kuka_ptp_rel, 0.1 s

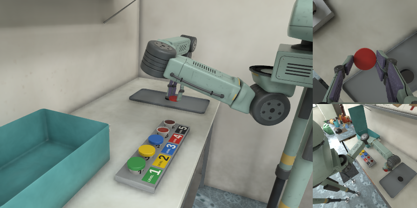R joints -26 108 82 113 77 98 -148, 615 -205 90, 10 14 -99, 87 -50 1, 53. Torso joints 589. Base. Camera 220 751 459, 43 -82 -38, -88 -48 5

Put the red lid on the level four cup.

PTP_REL {A1 -4.28, A2 -0.26, A3 -1.42, A4 3.50, A5 0.11, A6 -0.22, A7 2.36}
GRIP(50.0)
